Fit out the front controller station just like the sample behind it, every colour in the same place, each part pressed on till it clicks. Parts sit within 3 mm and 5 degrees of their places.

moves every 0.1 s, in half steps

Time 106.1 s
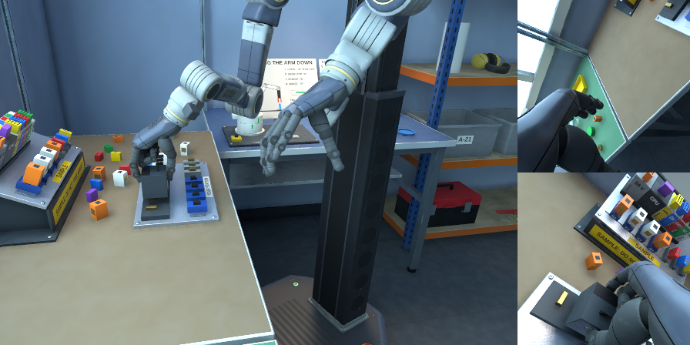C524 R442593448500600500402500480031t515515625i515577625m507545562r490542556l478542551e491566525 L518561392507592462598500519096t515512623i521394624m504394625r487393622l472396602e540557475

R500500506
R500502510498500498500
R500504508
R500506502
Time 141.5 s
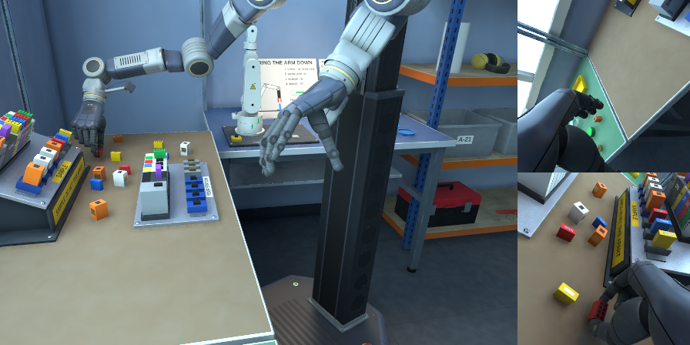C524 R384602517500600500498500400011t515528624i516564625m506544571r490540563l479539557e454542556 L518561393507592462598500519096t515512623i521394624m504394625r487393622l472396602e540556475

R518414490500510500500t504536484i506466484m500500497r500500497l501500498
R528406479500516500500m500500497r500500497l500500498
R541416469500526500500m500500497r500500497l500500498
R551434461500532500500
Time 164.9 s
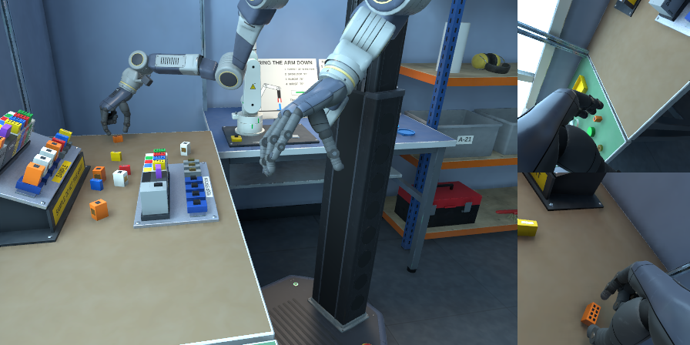C524 R384602558500600500421500439024t515520624i515574625m506543574r490540566l479539560e479553567 L518561393507592462598500519096t515512623i521394624m504394625r487393622l472396602e540556475

R502526498t500505500i500496500
R504522500
R502510500t500504500i500497500
Rt500504500i500497500
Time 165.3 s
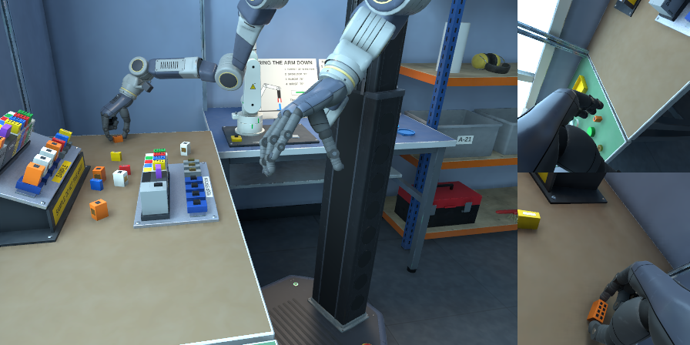C524 R384607557500600500421500439016t515526624i515570625m506543574r490540566l479539560e479554566 L518561393507592462598500519096t515512623i521394624m504394625r487393622l472396602e540556475

R502498500i500497500
Rt500504500i500497500
Rt500499500i500501500
Rt501512497i501488497m500500499r500500499l500501499
Rt502525491i503475491m500500497r500500497l501500497
R504492498t504535485i505467486
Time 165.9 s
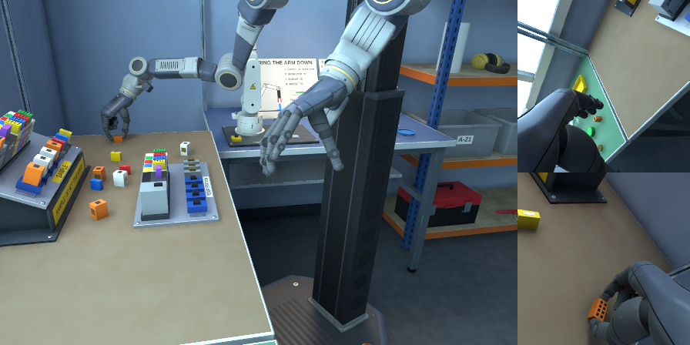C524 R384607557500600500421500439011t515529624i515567625m506543573r490540565l478539559e479554566 L518561393507592462598500519096t515512623i521394624m504394625r487393622l472396602e540556475

R504466496m500500497r500500497l501501497
R508438492i506467486m500500497r500500497l501501497
R515418476500502500500m500500497e512500510
R525414453500504500500i505467485m500500497r500500497l500500498e516504504
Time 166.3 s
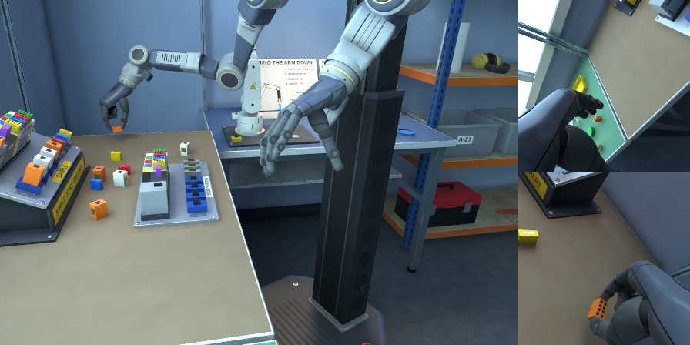C524 R385598556500600500420500439010t515530624i516567625m506543569r490540561l479540555e481554567 L518561393507592462598500519096t515512623i521394624m504394625r487393622l472396602e540557475

R537424435500506500500e520512492
R542438421500508500500m500500497r500501497l500500498
R546452415500510500500
R548464409500510498500m500500497l500501498
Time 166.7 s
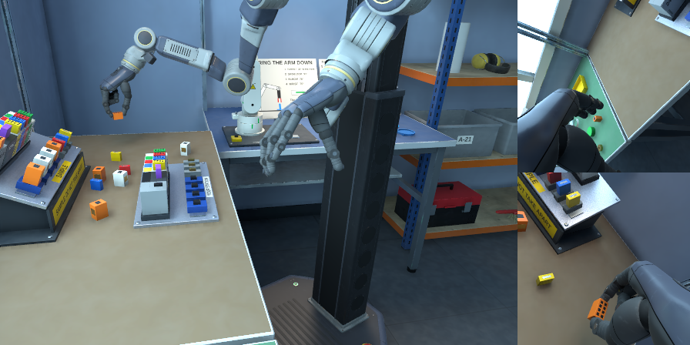C524 R393582541499600500417499444010t515530624i515567625m506544566r491540558l479540553e486558563 L518561393507592462598500519096t515512623i521394624m504394625r487393622l472396602e540556475

R550474407500510498500m500501498r499501499
R552480405500510500500e519520464
R552484405500510500500
R552488405500510500500m500501499r500501499l500501499
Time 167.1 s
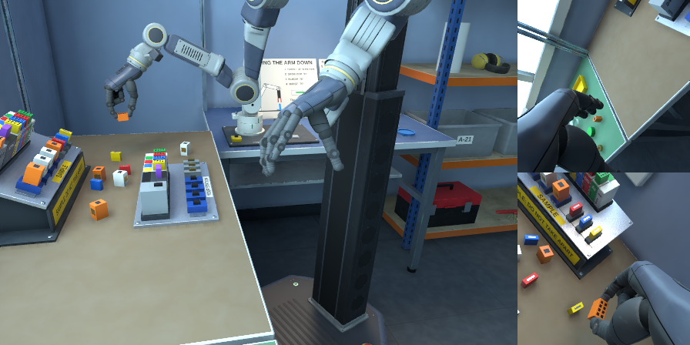C524 R405577518500600500412500452010t515530624i515567625m506544563r490541557l478541551e491563554 L518561393507592462598500519096t515512623i521394624m504394625r487393622l472396602e540557475

R552492403500510500500
R552496403500510500500
R552498403500508498500e501506476
R552498405498508498500e492502484
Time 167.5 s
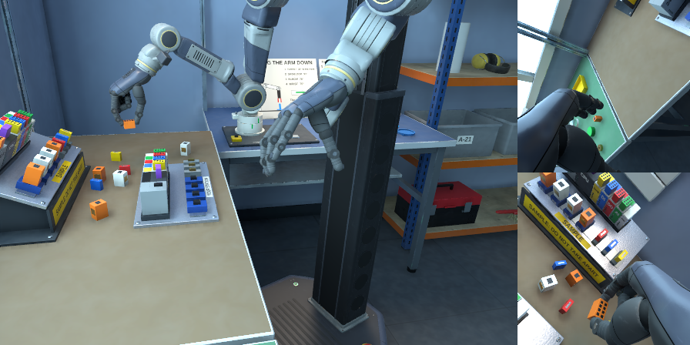C524 R416576496500600500409500458011t515530624i515566625m506545563r490542556l478542551e493565546 L518561392507592462598500519096t515512623i521394624m504394625r487393622l472396602e540556475

R550498405498510500500e480500486
R552500405500510500500e464496485
R552500405500510500500e450490481
R550500405500512500500e437486473
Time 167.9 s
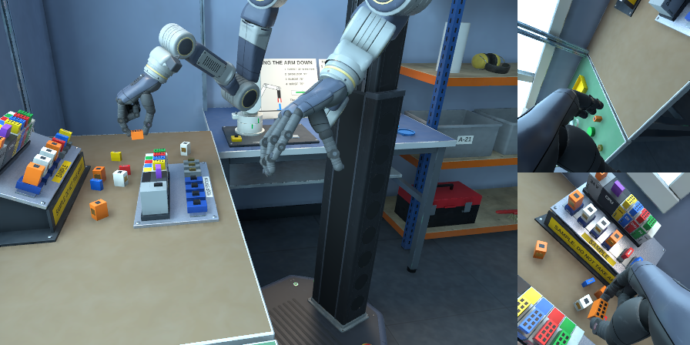C524 R428576475500600500406500465011t515530624i515567625m506545563r490542556l478542551e486564542 L518561392507592462598500519096t515512623i521394624m504394625r487393622l472396602e540556475

R550498405500512500500e429482459
R552498403498510500500e431478445
R552498403498510500500
R552502405498510500500
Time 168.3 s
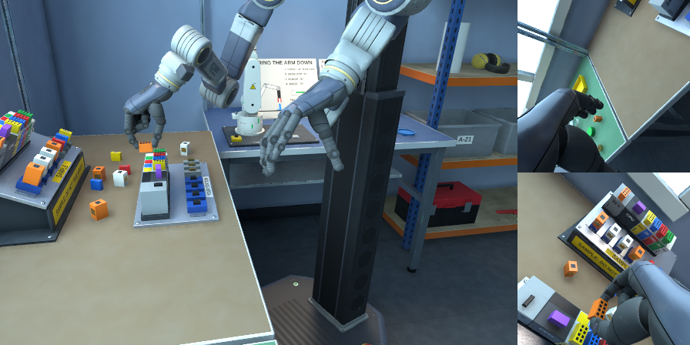C524 R438576453500600500403500474011t515530624i515566625m506545563r490542556l478542551e471560530 L518561392507592462598500519096t515512623i521394624m504394625r487393622l472396602e540556475

R548508413498508500500
R542516425500508500500
R529528451
R515536476e502498488
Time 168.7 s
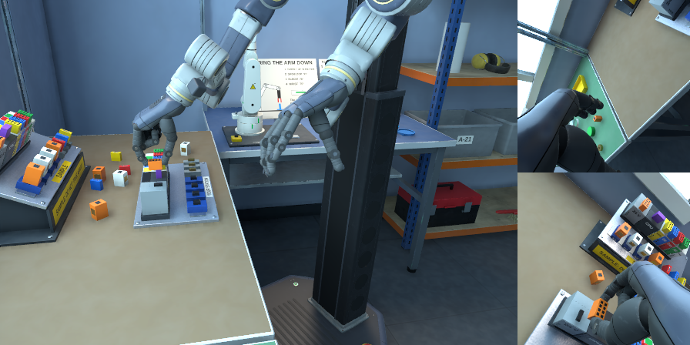C524 R447580437500600501402500480011t515530624i515566625m506545563r490542556l478542551e467556516 L518562392507592462598500519096t515512623i521394624m504394625r487393622l472396602e540556475

R506526494
R502508502498500500500
Rt502533485i506467485r500501500
hold
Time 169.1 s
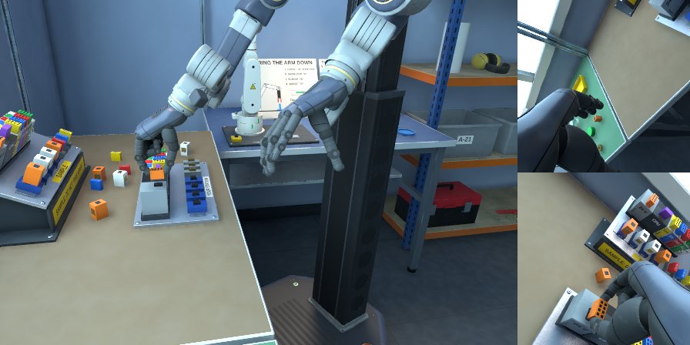C524 R448583436500600500402500480011t515530624i515567625m506545563r490542556l478542551e468556517 L518561392507592462598500519096t515512623i521394624m504394625r487393622l472396602e540556475

R502500500
R500508500500498500500
R500518502500496500500t507532486
R502520502
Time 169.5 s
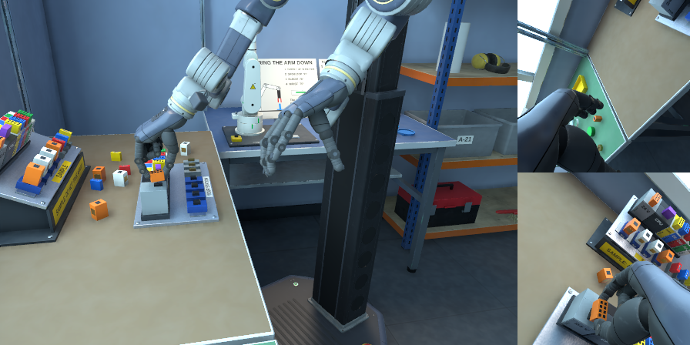C524 R447586436500600500402500478010t510531623i517567625m506545563r490543556l478542551e469557518 L518561392507592462598500519096t515512623i521394624m504394625r487393622l472396602e540556475

R502518502
R502518502
R504528502t510532486
R504536500
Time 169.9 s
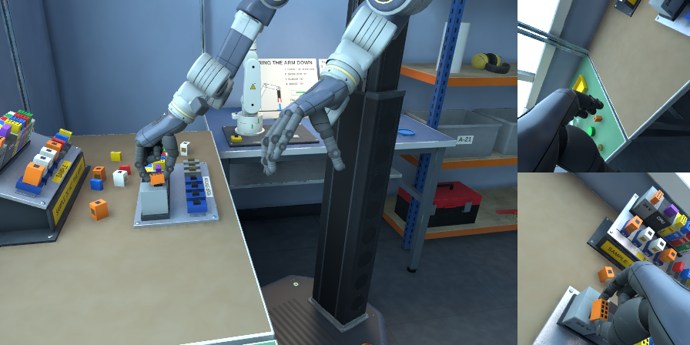C524 R447587437499600499402499478010t509531623i517566625m506545563r490543556l478542551e470558519 L519561393507592462598500519096t515512623i521394624m504394625r487393622l472396602e540556475

R504540500t509533486i504468486
R506540500
hold
hold
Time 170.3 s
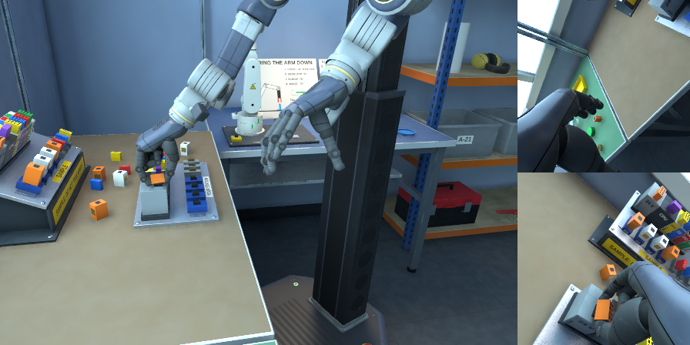C524 R447590437499600499402498478010t508530623i516565624m506545563r490543556l478542551e471558519 L518561393507592462598500519096t515512623i521394624m504394625r487393622l472396602e540556475

R502510498
R500498500502500496500
R500486500
R502474500
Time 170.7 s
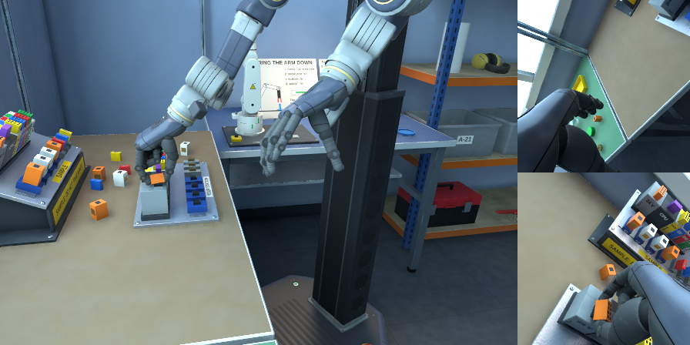C524 R447589437500600500402500479010t508530623i517565624m506545563r490543556l478542551e470558519 L518562392507592462598500519096t515512623i521394624m504394625r487393622l472396602e540557475

R506478500
R510490500500498500500
hold
R504498500500498500500
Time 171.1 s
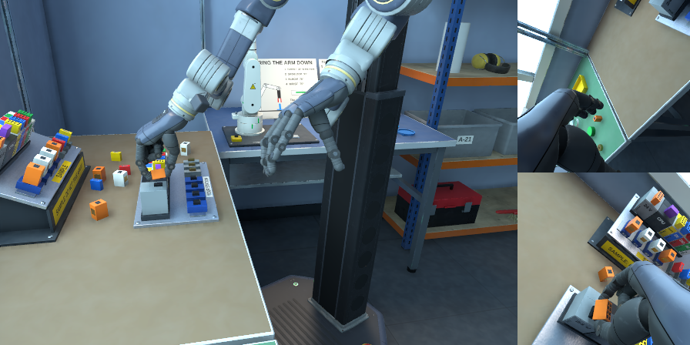C524 R448586436500600500403500478010t509530623i517566625m506545563r490543556l478542551e469558518 L518561392507592462598500519096t515512623i521394624m504394625r487393622l472396602e540556475

hold
R500500500
R500496504
R500476518502500502500e490496504
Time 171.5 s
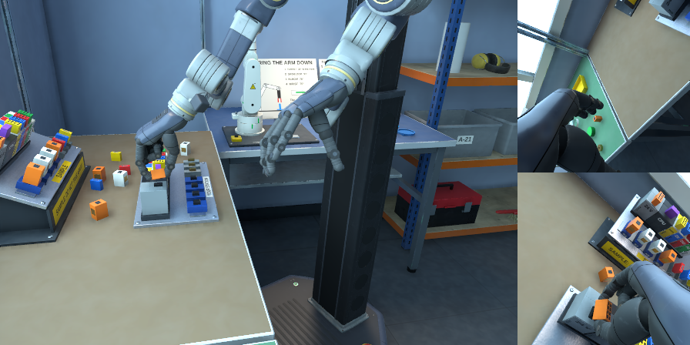C524 R448586436500600500403500477010t509530623i517566625m506545563r490543556l478542551e469557518 L518561392507592462598500519096t515512623i521394624m504394625r487393622l472396602e540556475

R499460536506500504500
R495466568512500506500
R492482594516500508500
R490494606518500510500e531520563
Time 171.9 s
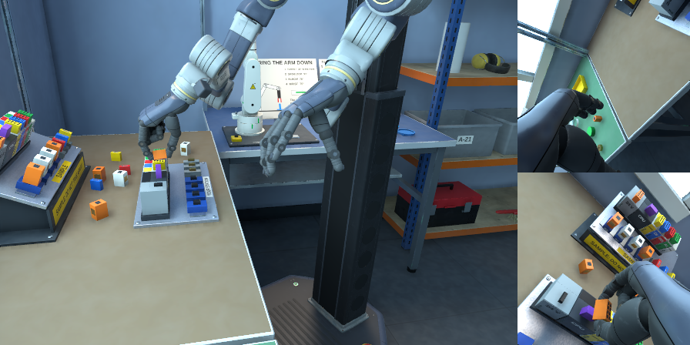C524 R446579451496600508403498477010t509530623i517566625m506545563r490543556l478542551e471559525 L518561392507592462598500519096t515512623i521394624m504394625r487393622l472396602e540557475

R490500606520500510500e539520565
R490500602520502510500e553520563
R492502598520502510500e575522556
R494502588518500508500e575518550
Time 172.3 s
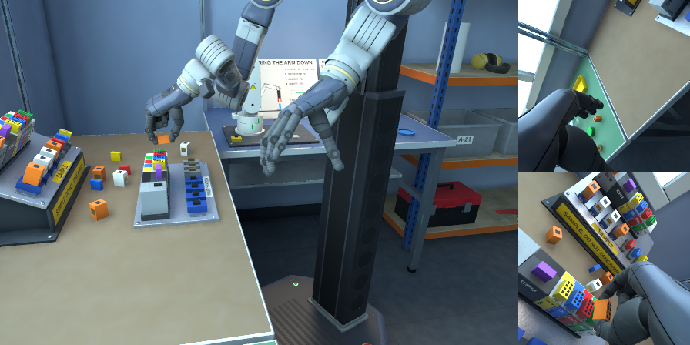C524 R444579471490597520403494477010t509530623i517566625m506545563r490543556l478542551e483564539 L518561393507592462598500519096t515512623i521394624m504394625r487393622l472396602e540556475

R494500576514500508500e529500555
R494502572514500508500e481480568
R492514582516500508500e462464589
R492524594518502508500
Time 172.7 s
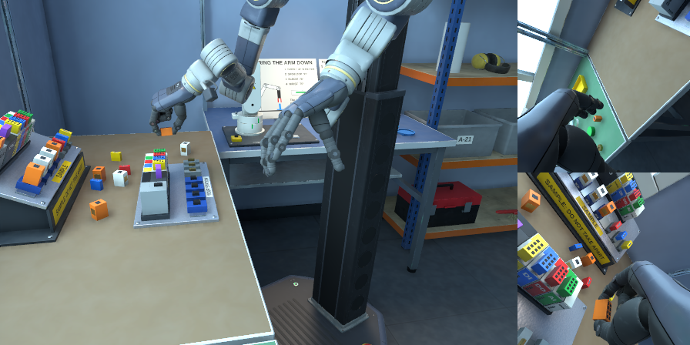C524 R441580491483593532403491476010t509530623i517566625m506545563r490543556l478542551e483560555 L518562392507592462598500519096t515512623i521394624m504394625r487393622l472396602e540557475

R494530590516502506500t508533486
R498534574514500506500e478448574
R499534554510500504500e481456552
R499532538508500502500
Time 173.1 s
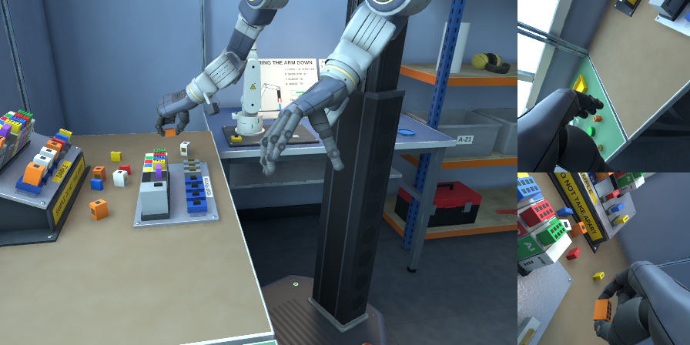C524 R440587509479589541404489475010t509530623i517566625m506545563r490543556l478542551e478549572 L518561393507592462598500519096t515512623i521394624m504394625r487393622l472396602e540557475

R499534528506500502500
R500534522504500502500
R500536520504500502500
R500538518
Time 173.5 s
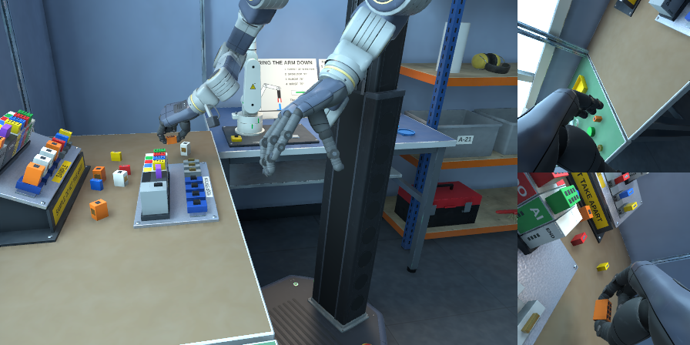C524 R439595514478586545404488475010t509530623i517566625m506545563r490543556l478542551e478545576 L518561393507592462598500519096t515512623i521394624m504394625r487393622l472396602e540556475

R500540512
R500542508502500500500
R502542504
R504538502
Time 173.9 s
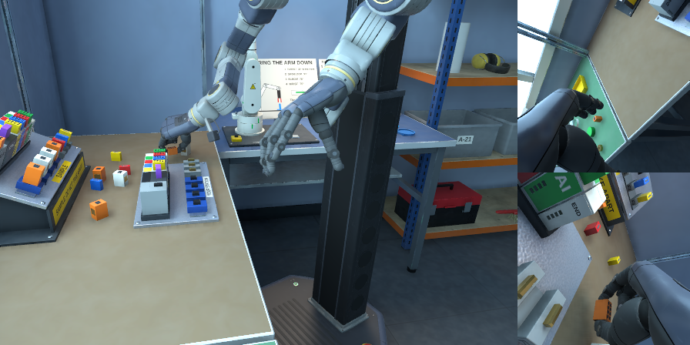C524 R439605516478586546404489475010t509530623i517566625m506545563r490543556l478542551e478546576 L518561393507592462598500519096t515512623i521394624m504394625r487393622l472396602e540556475

R502528502
R502516500
R502508498
hold
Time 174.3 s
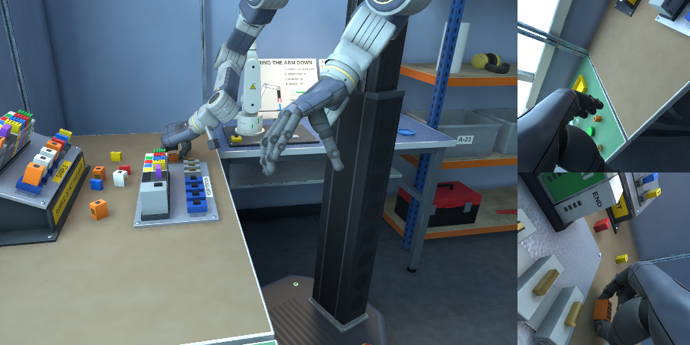C524 R439609517477586546404488475010t508530623i517565624m506545563r490543556l478542551e478546576 L518561393507592462598500519096t515512623i521394624m504394625r487393622l472396602e540556475

R502502500500500500500
hold
R502502500500500500500t508528490i504472489
Rt503512497i501488497
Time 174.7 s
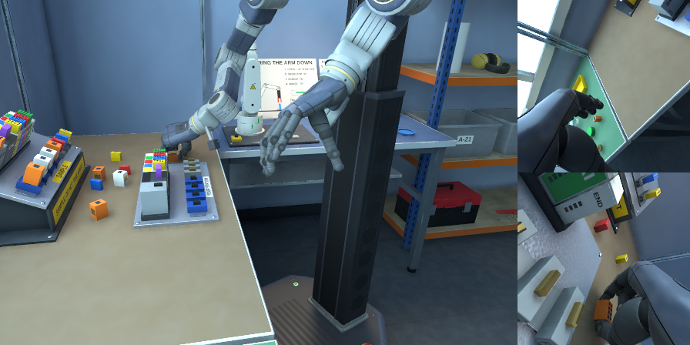C524 R439609517477586546404488475010t508530623i515566624m506545563r490543556l478542551e478546576 L518561393507592462598500519096t515512623i521394624m504394625r487393622l472396602e540556475

Rt501500500i502500500
Rt501498500i502501500
Rt501497500i501502500
Rt501496500i501503500
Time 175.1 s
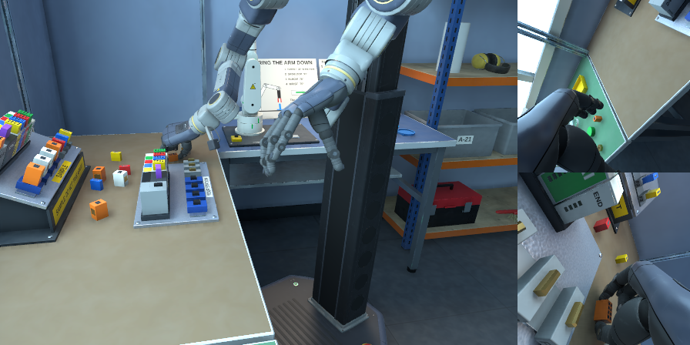C524 R439609517477586546404488475014t507528623i516568625m506545563r490543556l478542551e478546575 L518561393507592462598500519096t515512623i521394624m504394625r487393622l472396602e540556475

Rt504490501i500508501m500499504r500498503l500499503
Rt507490501i499510500m500498507r500497504
Rt510490502i499510501m500498507r500500505l501498506
Rt512491502i499502500m500500506r500499503l500499503
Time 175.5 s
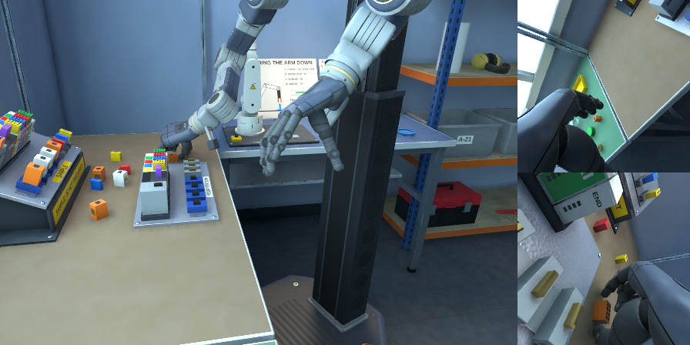C524 R438609517477586546404488475023t508523623i515579625m506543570r490541561l478540555e478546576 L518561392507592462598500519096t515512623i521394624m504394625r487393622l472396602e540556475

Rt513491502i500496500m500500505
Rt514491502i500495500r500500502l500500502
Rt515491502m500500502r500500502
Rt515491501r500500502
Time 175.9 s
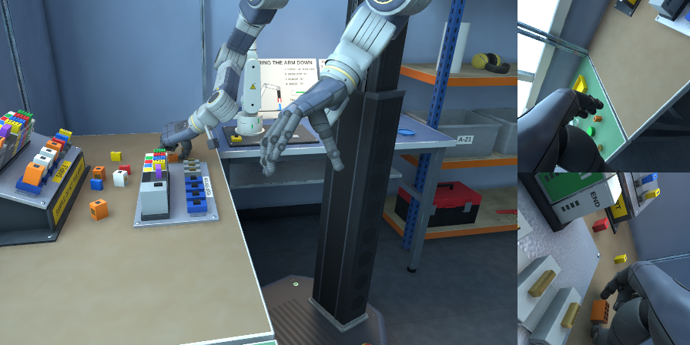C524 R438609517477585547404488475022t510521624i515574625m506543574r490541563l478540558e478546576 L518561393507592462598500519096t515512623i521394624m504394625r487393622l472396602e540556475

R506504498t516491501r500500502l501500502
R506486498t516491501r500500502
R504466500496500500500t516492501r500500502
R500458504488496496500l500499501e491468530
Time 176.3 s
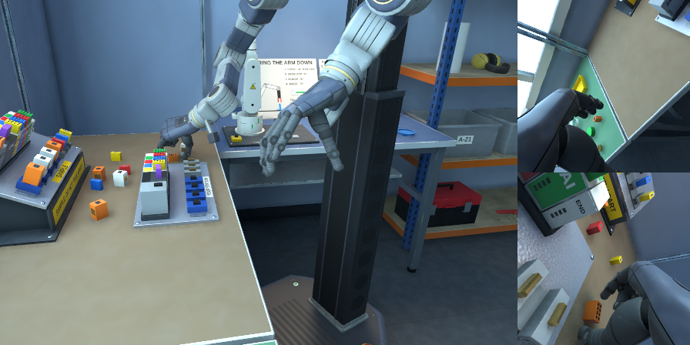C524 R439604517478587544404489474031t526513625i515574625m506543574r490540566l479540559e478545577 L518562393507592462598500519096t515512623i521394624m504394625r487393622l472396602e540557475

R500460506478492490500t494504500e481442546
R500472506474490487500t489506500e487434550
R500484504474490487500t489506500e491432546
R500492506474490485500e487424540
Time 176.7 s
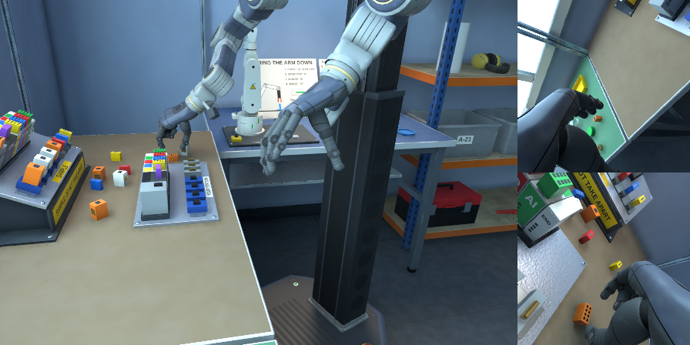C524 R438599517484595525405493469025t516518625i515574625m506543574r490540566l479539560e474532587 L518561393507592462598500519096t515512623i521394624m504394625r487393622l472396602e540557475

R500496506474490485500t498502500e495426538
R498498506474490485500
R498498504476490483500
R500502504480490484500
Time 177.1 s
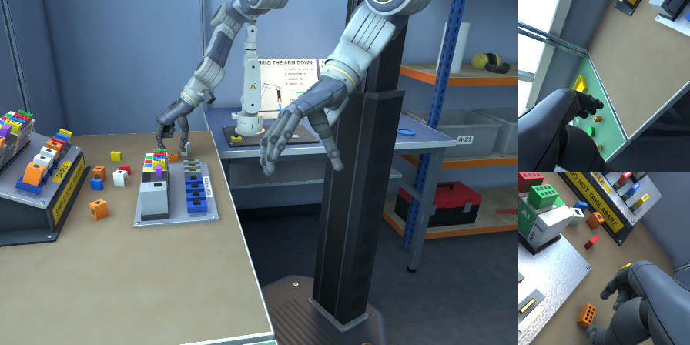C524 R438599518495600508407498463024t515519625i515574625m506543574r490540566l479539560e475517595 L518561393507592462598500519096t515512623i521394624m504394625r487393622l472396602e540556475

R500508504484492488500
R500506502490496494500
hold
R502500500
hold
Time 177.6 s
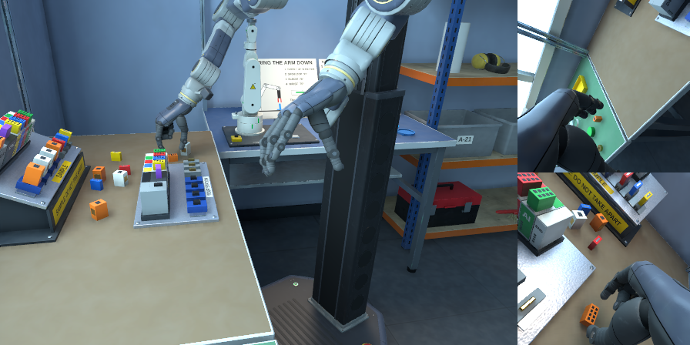C524 R438601518500600500408500460024t515519625i515574625m506543574r490540566l479539560e476512597 L518561393507592462598500519096t515512623i521394624m504394625r487393622l472396602e540556475

hold
hold
R504512500
R504526500500502500500t500505500i500496500
R502528500t500506500i500495500
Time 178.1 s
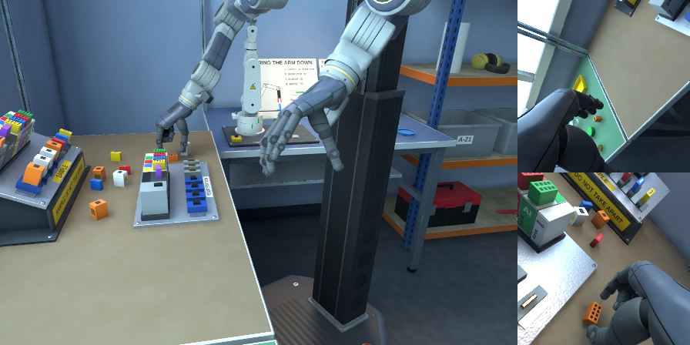C524 R438604518500600500408500460023t515520625i515573626m506543574r490540566l479539560e477515596 L518561393507592462598500519096t515512623i521394624m504394625r487393622l472396602e540556475

R502524500i500495500
Rt500506500i500495500
Rt500505500i500495500
Rt500505500i500495500
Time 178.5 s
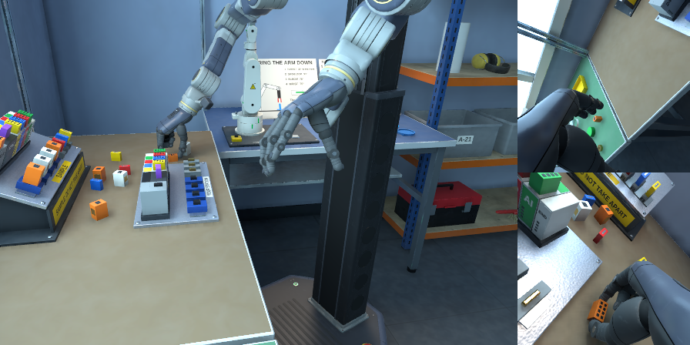C524 R438607518500600500408500461014t515527625i516568626m506543574r490540566l479539560e478518596 L518561393507592462598500519096t515512623i521394624m504394625r487393622l472396602e540556475

Rt500507498i500493498
Rt502520493i503480493m500500498r500500498l501501498
R502494500t503533486i505469486m500500497r500500497l501500497
R504470498t504536484i506466484m500500497l501500497
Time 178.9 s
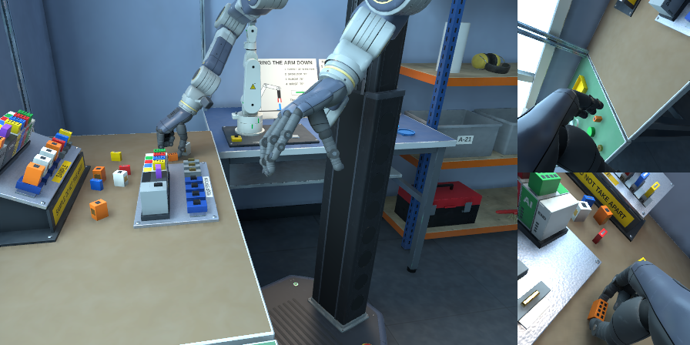C524 R438606518500600500408500461010t515529624i517566625m506543572r490540564l479539558e478517596 L518561393507592462598500519096t515512623i521394624m504394625r487393622l472396602e540556475

R504440494i505466484m500500497r500500497l501500497e484458506
R506418480500502500500m500500497r500500497e470450503
R505408464m500500497l500500498e460458491
R507414444500504500500m500500497r500500497l500500498e448482477
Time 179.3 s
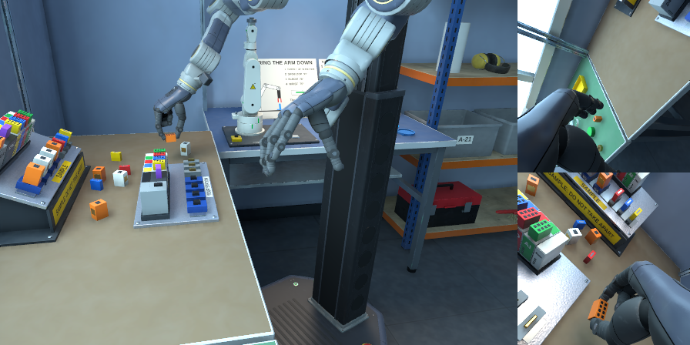C524 R438590514500600500408500462010t515530624i516566625m506544568r491540561l479539555e472508596 L518561393507592462598500519096t515512623i521394624m504394625r487393622l472396602e540557475

R510428426500506500500e433514457
R512448412500506500500m500500497r500501497l500501498e421542434
R514462404500506500500e416558410
R514474398500506500500e422566392
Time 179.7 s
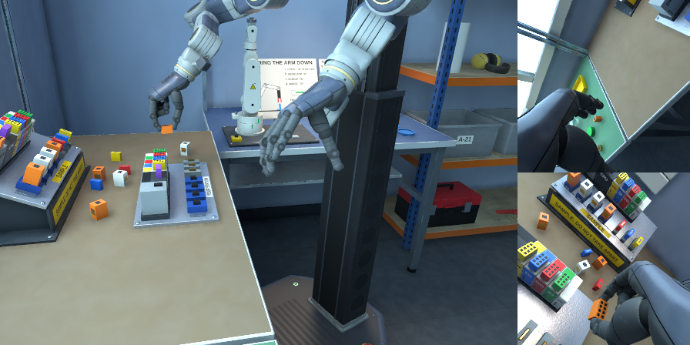C524 R440578495500600500406500466010t515530624i516566625m507544565r491541558l479540553e455515582 L518561393507592462598500519096t515512623i521394624m504394625r487393622l472396602e540557475

R514484396500508502500m500501498r499501498l500501499e431564377
R516492396500508502500e445556369
R516498396500508500500e459546369
R514500396500508500500t505534485m500501499r500502499l500501499e473534371
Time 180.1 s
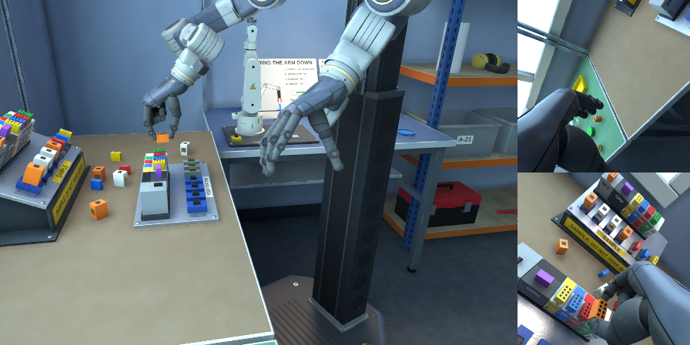C524 R443576469501600500404500473010t515530624i516566625m507545563r490542556l478541552e443528554 L518561393507592462598500519096t515512623i521394624m504394625r487393622l472396602e540557475

R516500396500506502500e483524374
R516500396500506502500e491514376
R516500396500506500500e500508384
R514506406498506500500e508502398
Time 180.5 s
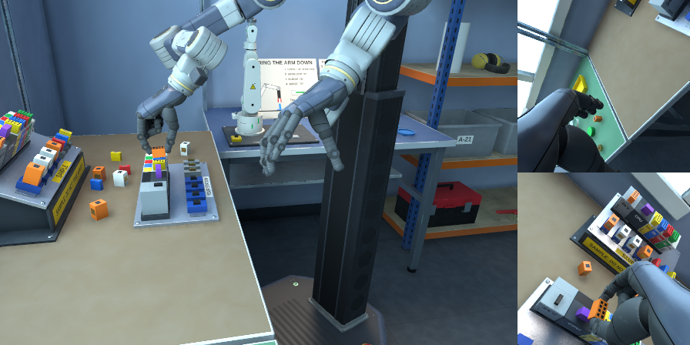C524 R446576446501600501403501478011t515530624i516566625m506545563r490543556l478542551e441531526 L518561392507592462598500519096t515512623i521394624m504394625r487393622l472396602e540556475

R512516420498506502500e512502418
R507528448e513506450
R503536476
R502526494498500500500
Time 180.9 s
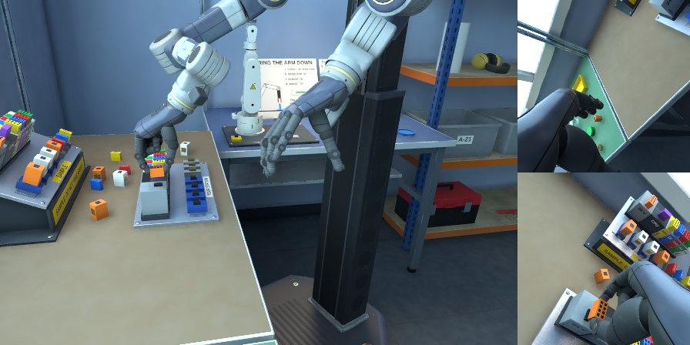C524 R447582436500600501402500480011t515530624i516566625m506545563r490543556l478542551e444533514 L518562392507592462598500519096t515512623i521394624m504394625r487393622l472396602e540557475

hold
hold
hold
R502508502
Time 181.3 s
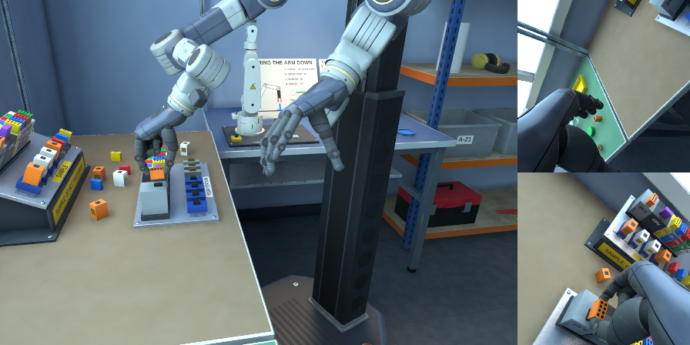C524 R447584436500600500402500480011t515530624i516566625m506545563r490543556l478542551e444533514 L518561392507592462598500519096t515512623i521394624m504394625r487393622l472396602e540557475

R500518502
R500520502
R502518502
R502520502
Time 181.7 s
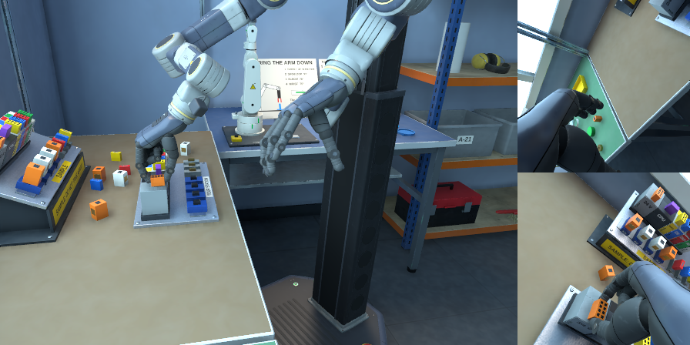C524 R447588436500600500402500480011t515530624i516566625m506545563r490543556l478542551e445535515 L518561392507592462598500519096t515512623i521394624m504394625r487393622l472396602e540557475

R502522502
R502526502
R500532502e504504498
R500532502
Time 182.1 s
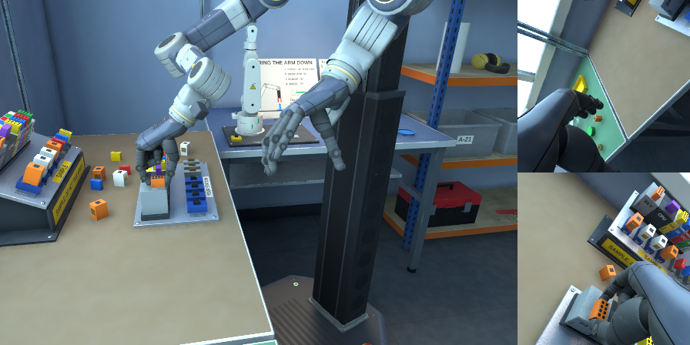C524 R447589436499600499402499480011t515529624i516565625m506545563r490543556l478542551e446536515 L519561393507592462598500519096t515512623i521394624m504394625r487393622l472396602e540556475

hold
hold
hold
R502516502
R502504500t503528490i504475491
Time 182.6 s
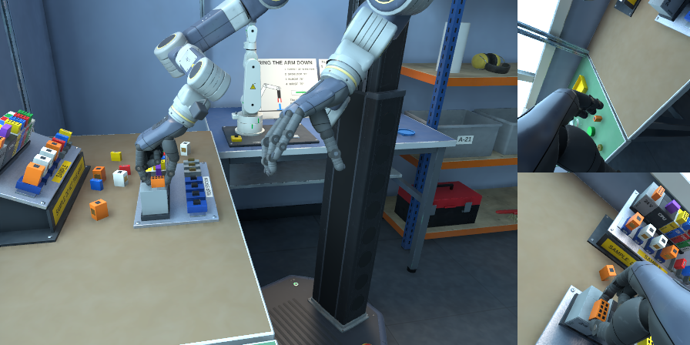C524 R447589436499600499402499480012t515528624i516564624m507545562r490543556l478542551e445535515 L519561393507592462598500519096t515512623i521394624m504394625r487393622l472396602e540556475

R502502500t501510498i501491498
R502502500t500499500i500501500
Rt500498500i499502500
Rt500498500i500503500
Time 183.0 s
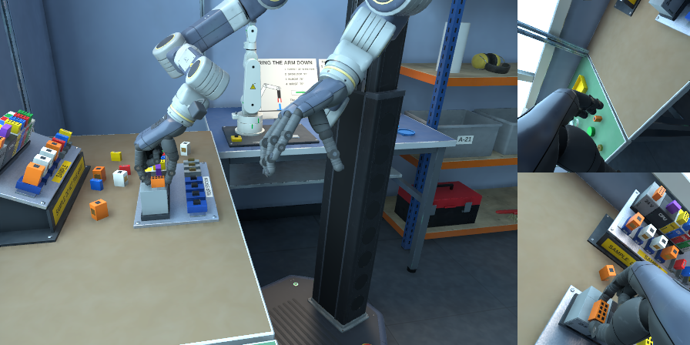C524 R447589436500600500402500480015t515525624i516566625m507545562r490543556l478542551e445535515 L518561392507592462598500519096t515512623i521394624m504394625r487393622l472396602e540557475

Rt500497500i500504500
R502494502t500493499i500508500m500499505r500498504l500498504
R500468504t500495500i499506501m500498507l500499503
R494444512500502500500i499503501m500498507r500498507l501498506
